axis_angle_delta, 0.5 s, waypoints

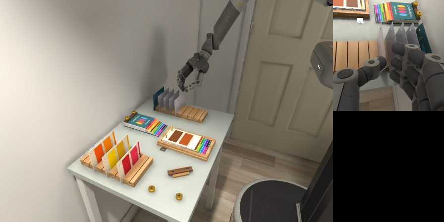R 657 -92 121, 30 66 -69, 95 -26 17, 7, tips 0 -16 175, 30 14 178, 0 14 178, -30 14 178. Base. Camera 369 869 599, 32 -79 -53, -93 -37 -1

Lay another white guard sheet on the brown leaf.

position: -0.2 0.1 -1.7; rotation: -0.24 -0.10 -0.97 0.2; gripper: 0.7; thumb: 0.0 0.0 0.0; index: 0.0 0.0 0.0; middle: 0.0 0.0 0.0; ring: 0.0 0.0 0.0
base: 0.0 0.0 0.0
